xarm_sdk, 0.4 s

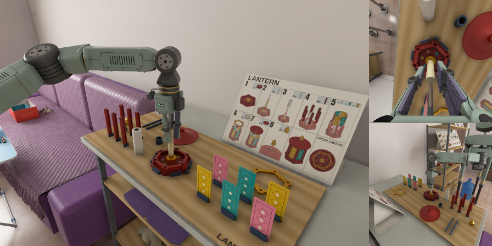R 683 -405 127, 0 0 -100, 99 -11 0, 28. Base. Camera 116 -719 480, 82 38 -43, 42 -91 0
arm.set_servo_cartesian([682.5, -404.6, 126.6, -179.9, -0.1, 83.6])
arm.set_gripper_position(198)
base.move(0.0, 0.0, 0.0)

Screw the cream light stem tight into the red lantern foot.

arm.set_servo_cartesian([682.6, -404.5, 126.8, -180.0, -0.1, 90.6])
